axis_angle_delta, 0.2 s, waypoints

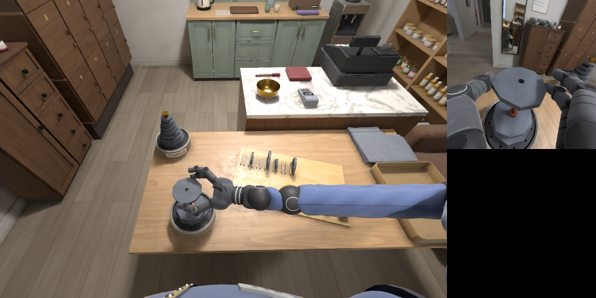R 498 124 1058, 26 93 -26, 96 -24 12, 105, tips 0 -63 178, 15 70 178, -15 58 180. Base. Head 0 50. Camera 133 -7 1727, 64 0 -77, 0 -100 0

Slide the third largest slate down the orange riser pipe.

position: 0.0 0.0 -0.5; gripper: 8.9; thumb: 0.0 1.0 0.0; index: 0.0 0.0 0.0; middle: 0.0 -1.4 0.0
base: 0.0 0.0 0.0
